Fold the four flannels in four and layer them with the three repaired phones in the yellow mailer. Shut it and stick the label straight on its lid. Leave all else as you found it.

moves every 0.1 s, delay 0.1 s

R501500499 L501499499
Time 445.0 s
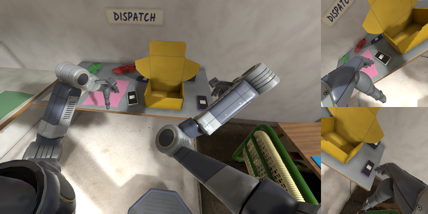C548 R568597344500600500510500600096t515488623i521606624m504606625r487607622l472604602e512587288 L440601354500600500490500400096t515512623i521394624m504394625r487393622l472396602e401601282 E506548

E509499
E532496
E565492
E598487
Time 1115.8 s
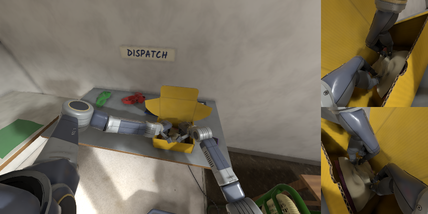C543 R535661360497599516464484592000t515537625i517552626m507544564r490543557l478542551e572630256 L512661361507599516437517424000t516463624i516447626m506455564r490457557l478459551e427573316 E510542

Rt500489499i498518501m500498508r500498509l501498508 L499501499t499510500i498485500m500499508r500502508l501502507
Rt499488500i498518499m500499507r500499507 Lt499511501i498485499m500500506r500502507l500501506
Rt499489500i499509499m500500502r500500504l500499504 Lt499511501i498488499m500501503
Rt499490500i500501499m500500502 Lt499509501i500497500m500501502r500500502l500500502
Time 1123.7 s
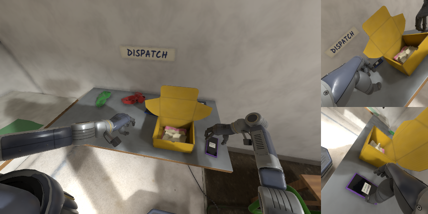C543 R583653342500600500408500539077t515503625i520595627m504595625r488596622l472596606e594617262 L462620339516595527453531417022t515479624i515428625m506456574r490460566l479461560e381548265 E510542

R501515500
R501511500
Ri501506498
R500501499t500510501i500504499m500498500
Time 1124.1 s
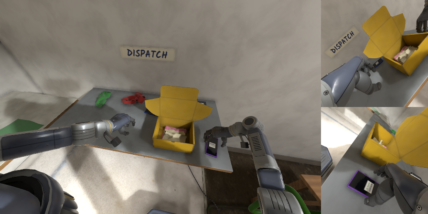C543 R583659342500600500408500539082t515498624i520595627m504595625r488596622l472596606e594618262 L462620339516595527453531417022t515479624i515428625m506456574r490460566l479461560e381549265 E510542

Rt500500501i501506498m500501500
Rt500499500i500503498m500501500
R501500499
R501504499
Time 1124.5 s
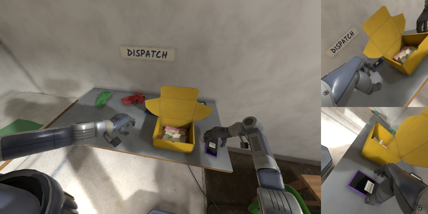C543 R583659342500600500408500539081t515499624i521595627m504595625r488596622l472596606e593618261 L462620339516595527453531417022t515479624i515428625m506456574r490460566l479461560e381549265 E510542

R501509499i500504498
R500512499
R500512499t500504501i500507498m500499500
R500512499t501512501i500503499m500497500
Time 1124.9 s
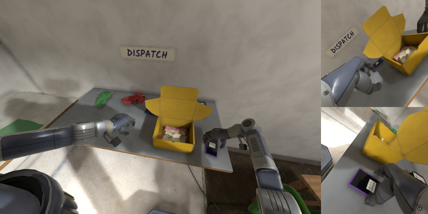C543 R583663342500600500408500539082t515498624i520595627m504595625r488596622l472596606e593618261 L462620339516595527453531417022t515479624i515428625m506456574r490460566l479461560e381549265 E510542

R500510499t501519501i500498500m500495500
R501506499t501519500i500496501m500495500
Rt499490499i501504498m500502500
Rt499484498i501499498m500504500
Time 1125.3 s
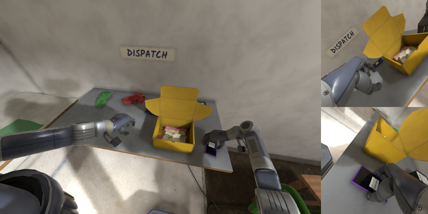C542 R583667342500600500408500539065t516512625i520593628m504592625r488596622l472596606e592619261 L462620339516595527453531417022t515479624i515428625m506456574r490460566l479461560e381549265 E510542

Rt499481498i501503497m500504500
Rt500500499i500507497m500496500r500497500l500497501
Ri500501498r500496500l500496502
Ri500495500r500496500
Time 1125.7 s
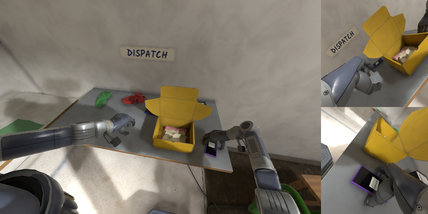C543 R583667342500600500408500539082t515498624i521598625m504594625r488594622l472595607e592619261 L462620339516595527453531417022t515479624i515428625m506456574r490460566l479461560e381549265 E510542

Rt500506500m500495500r500496500l500495502
Rt500506500i500493500m499500500r500496500l500492501
Rt500506500i500494500r500496500
Rt500506500i500494500m500501500r500495500
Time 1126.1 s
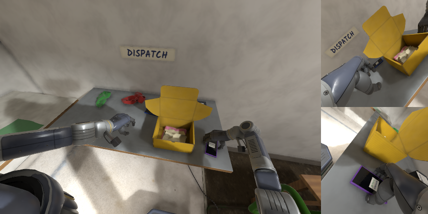C543 R583667342500600500408500539067t515507624i521589625m504591625r488589622l473585609e592619261 L462620339516595527453531417022t515479624i515428625m506456574r490460566l479461560e381549265 E510542

Rt500501500i500499500l500496500
Rt500510500i500494500m500497500r500499500l500501500
Rt501520499i500490500m500494500r500498500
Rt501529497i499485500m500491500r500497500
Rm500494500
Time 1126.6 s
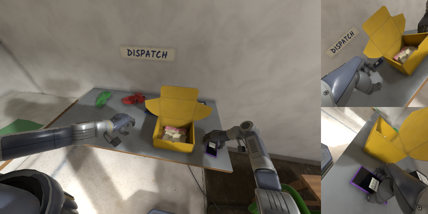C543 R583667342500600500408500539063t515510624i521588625m504588625r488588622l472585609e592619261 L462620339516595527453531417022t515479624i515428625m506456574r490460566l479461560e381549265 E510542

Rt501527495i499483499m500493499l500498500
Rt501526496i500482499
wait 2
R500494499
R500487499
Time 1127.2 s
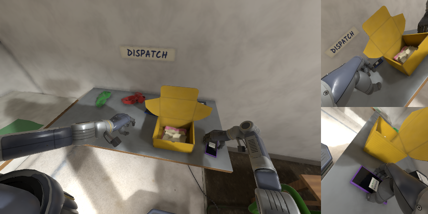C543 R583667342500600500408500539062t515510625i521588625m504588625r487588622l472583609e592619261 L462620339516595527453531417022t515479624i515428625m506456574r490460566l479461560e381549265 E510542

R500482499
R500480499
R500480499
R500480499
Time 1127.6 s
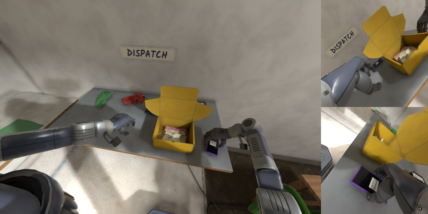C543 R583660342500600500408500539062t515510625i521588625m504588625r487588622l472583609e593618261 L462620339516595527453531417022t515479624i515428625m506456574r490460566l479461560e381549265 E510542

R500482499
R500485499
R499491499
hold
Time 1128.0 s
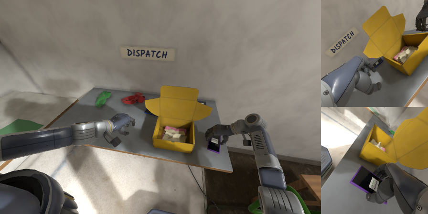C543 R583653342500600500408500539062t515510625i521588625m504588625r487588622l472583609e594617262 L462620339516595527453531417022t515479624i515428625m506456574r490460566l479461560e381549265 E510542

R500499499
hold
Rt500527496
R500494499
R499489498500501500500
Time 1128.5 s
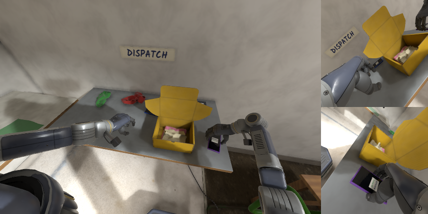C543 R583652342500600500408500539062t515510625i521588625m504588625r487588622l472583609e594617262 L462620339516595527453531417022t515479624i515428625m506456574r490460566l479461560e381549265 E510542

R499483498500503500500
R498479497500504500500
R497475497501504500500e505497499
R496474497500505500500
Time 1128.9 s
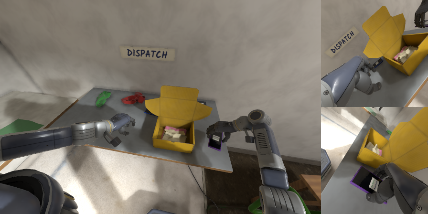C543 R582645341500600500410500543062t515510625i521588625m504588625r487588622l472583609e595616262 L462620339516595527453531417022t515479624i515428625m506456574r490460566l479461560e381549265 E510542

R495477498500506500500
R493482499500507500500
R491488499500509500500
R490491499500511500500
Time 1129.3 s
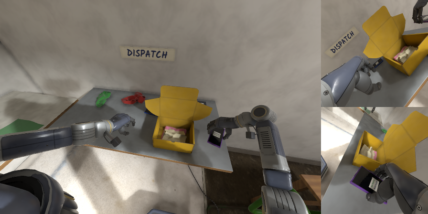C543 R580636341500600500414500552062t515510625i521588625m504588625r487588622l472583609e596616262 L462620339516595527453531417022t515479624i515428625m506456574r490460566l479461560e381549265 E510542

R487492500500512500500
R485493501500512501500
R483494501500512500500
R481494501501513500500
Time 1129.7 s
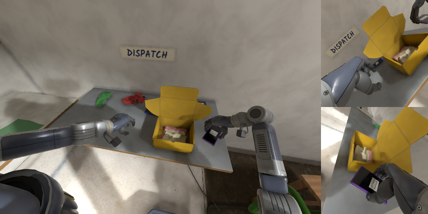C543 R574633342500600500425500567062t515510625i521588625m504588625r487588622l472583609e593619260 L462620339516595527453531417022t515479624i515428625m506456574r490460566l479461560e381549265 E510542

R479495501501513500500
R479495502500512500500
R479496503500512500500
R479497503500512500500
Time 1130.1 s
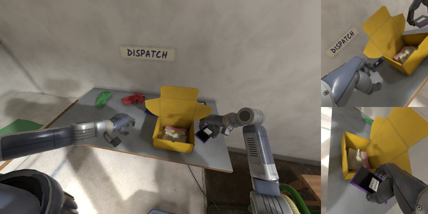C543 R564631343500600500442500581062t515510625i521588625m504588625r487588622l472583609e588622260 L462620339516595527453531417022t515479624i515428625m506456574r490460566l479461560e381549265 E510542

R478497502500512500500
R478497502501512500500
R479499502500512500500
R478499503500512500500
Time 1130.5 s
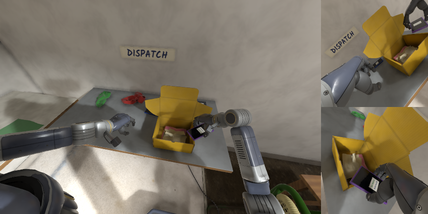C543 R555630344500600500455500590062t515510625i521588625m504588625r487588622l472583609e584623261 L462620339516595527453531417022t515479624i515428625m506456574r490460566l479461560e381549265 E510542

R477499505501512500500
R475500506500512500500e493498509
R474501507500513500500
R474501508500513500500
